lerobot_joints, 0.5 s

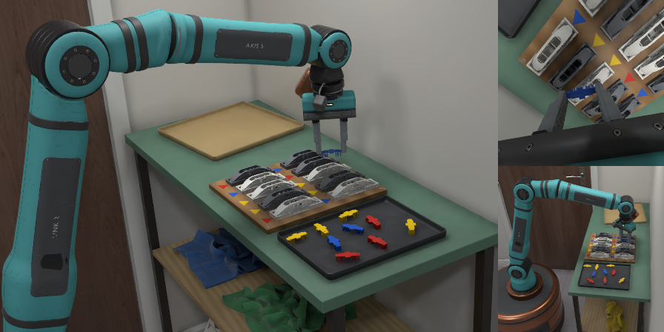R joints -6 11 93 -1 75 -55, 765 69 90, 0 -1 -100, -87 48 -1, 43. Camera -30 -1305 761, 36 84 -40, 90 -43 -9
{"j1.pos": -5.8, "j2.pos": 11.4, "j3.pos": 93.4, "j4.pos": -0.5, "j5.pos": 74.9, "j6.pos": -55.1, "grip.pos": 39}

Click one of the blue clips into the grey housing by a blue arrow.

{"j1.pos": -14.8, "j2.pos": 13.2, "j3.pos": 93.4, "j4.pos": 0.0, "j5.pos": 72.9, "j6.pos": -75.7, "grip.pos": 30}
